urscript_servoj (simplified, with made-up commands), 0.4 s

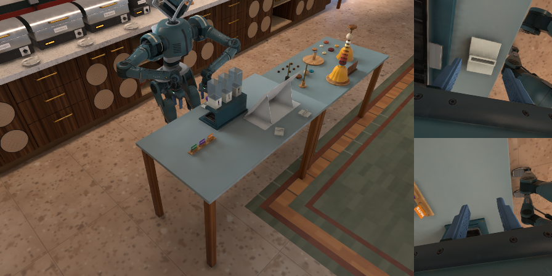R joints 94 69 -104 118 86 -80 -41, 389 -303 180, 1 0 -100, -100 1 -1, 48. L joints 79 12 -109 101 75 -71 6, 351 -9 62, -1 0 -100, -100 -6 1, 73. Torso joints 442. Base. Camera 1735 -1332 1362, -55 52 -66, 70 71 -2
right: servoj([1.6361, 1.2123, -1.8119, 2.0614, 1.4977, -1.3949, -0.7105])
right: rq_move(145)
left: servoj([1.3780, 0.2058, -1.9091, 1.7559, 1.3161, -1.2407, 0.1073])
left: rq_move(86)
set_torso([0.442])
set_base([0.000, 0.000, 0.0000])

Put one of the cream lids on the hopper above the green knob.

left: servoj([1.3142, 0.1808, -1.9444, 1.6882, 1.2501, -1.1967, 0.1096])
